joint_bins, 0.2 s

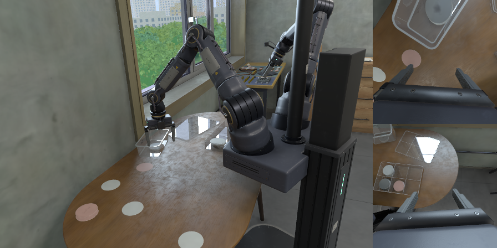R joints 71 9 28 95 14 57 -88, 398 -474 1064, 43 27 -86, 53 -84 0, 88. L joints -27 57 -52 97 34 42 -57, 490 251 863, 0 0 -100, -42 -91 0, 110. Torso joints 550. Base. Camera -460 919 1398, 70 -61 -37, -68 -73 -6

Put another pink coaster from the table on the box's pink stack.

128 128 128 128 128 128 128 205 153 131 130 111 127 133 114 254 127 128 128 128
